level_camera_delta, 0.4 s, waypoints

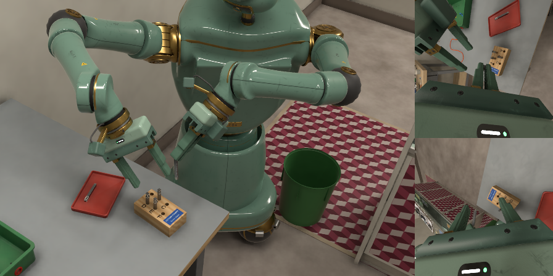R -71 768 741, 52 83 -23, -85 53 0, 66. L -15 758 800, -59 71 -38, 42 67 61, 5. Camera 934, 4 66 75, 100 -6 0

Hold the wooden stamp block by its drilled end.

R499514508477467515530 L512504500528462522496
